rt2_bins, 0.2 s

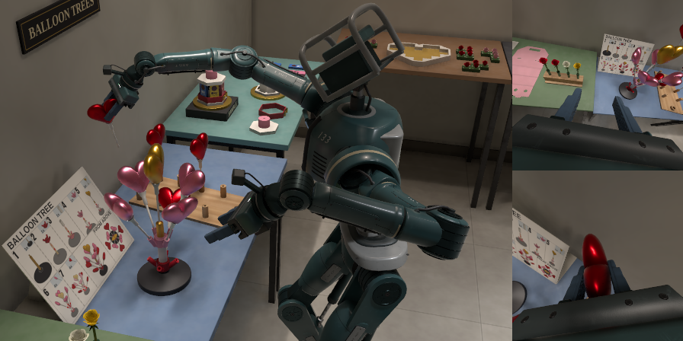R 750 -313 410, 65 -1 -76, 40 -85 35, 37. L 401 425 483, 72 -32 -62, -40 -91 0, 57. Base. Camera 390 1434 1217, -6 -86 -51, -100 6 1

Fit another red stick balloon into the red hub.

0 128 128 128 128 128 128 173 128 128 128 128 128 128 122 121 145 138
